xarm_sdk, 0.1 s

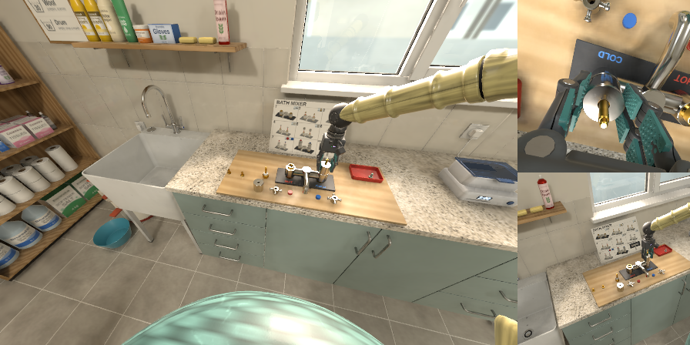R 777 -187 119, -1 0 -100, 5 100 0, 44. Base. Camera 133 13 611, 74 12 -66, 16 -99 0
arm.set_servo_cartesian([776.6, -187.5, 118.6, -179.9, -0.5, 176.9])
arm.set_gripper_position(334)
base.move(0.0, 0.0, 0.0)

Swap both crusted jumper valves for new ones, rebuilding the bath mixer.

arm.set_servo_cartesian([776.5, -186.9, 119.4, -179.9, -0.4, 176.9])
arm.set_gripper_position(252)
